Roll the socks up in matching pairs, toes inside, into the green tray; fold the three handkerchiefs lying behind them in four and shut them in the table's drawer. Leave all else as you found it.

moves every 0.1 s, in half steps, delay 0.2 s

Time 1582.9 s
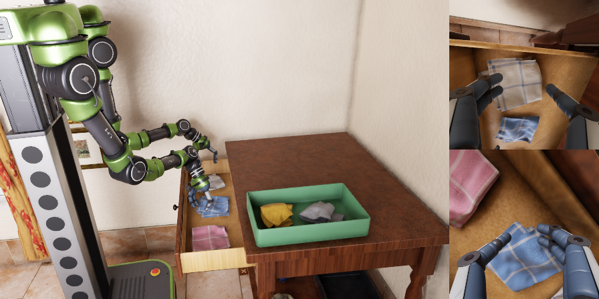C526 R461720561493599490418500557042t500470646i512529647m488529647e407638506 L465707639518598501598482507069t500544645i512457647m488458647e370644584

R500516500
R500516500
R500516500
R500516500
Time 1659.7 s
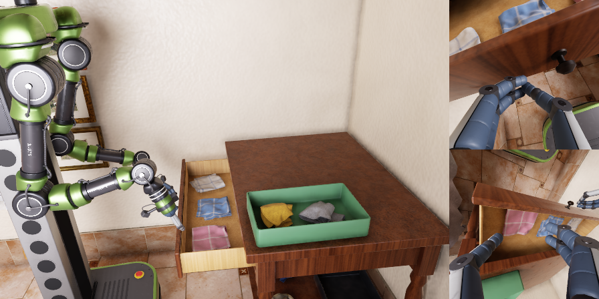C526 R446684493518588545454468583070t500456646i512543647m488543647e343640470 L427722581568573505476529407000t500505644i512496646m488496646e319638574

L522500501501500494500
L524500502
L526500502499502494500t500499500
L536498503499502494500t500499500
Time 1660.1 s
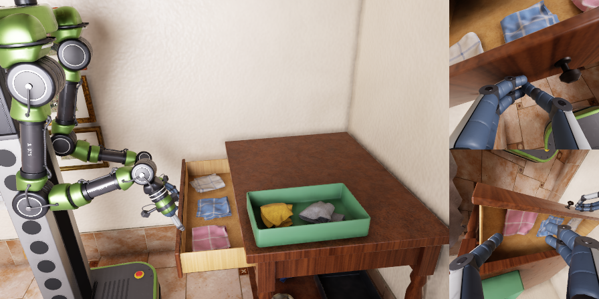C526 R446684493518588545454468583070t500456646i512543647m488543647e343640470 L431722581570572505476530408000t500505644i512496646m488496646e321638575

L544498503501500492500
L554498502502500490500t500499500
L562498502502500490500
L566496502502500490500t500500499i500497502
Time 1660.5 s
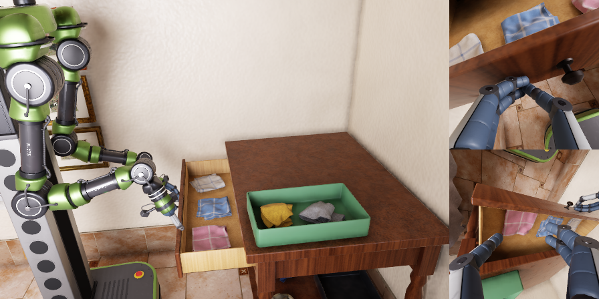C526 R445683494518588545454468583070t500456646i512543647m488543647e343640470 L432722581571570505477530407000t500505644i512499644m488496646e323639575

L570496503502500490500m500501499
L572496503502500488500
L572496503502500488500
L574496503502502488500i500496503m500501500
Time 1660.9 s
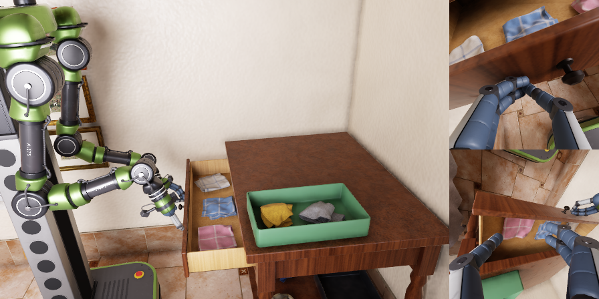C526 R446684493518588545454468583070t500456646i512543647m488543647e343640470 L438722582574567505478531407000t500506644i512499643m488497646e327640577

L574494503502502488500
L574494503502500488500
L574494503502500488500t500500501
L574494503502500488500t500500501i500495503
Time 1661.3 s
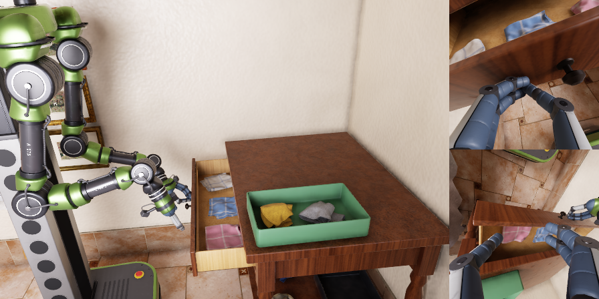C526 R446683493518588545454468583070t500456646i512543647m488543647e343640470 L446723582577563505480533408000t500506643i512500643m488497646e332642578

L574494503502500488500t500501500
L574492503502500486500
L576492504502500486500
L576492504502500486500
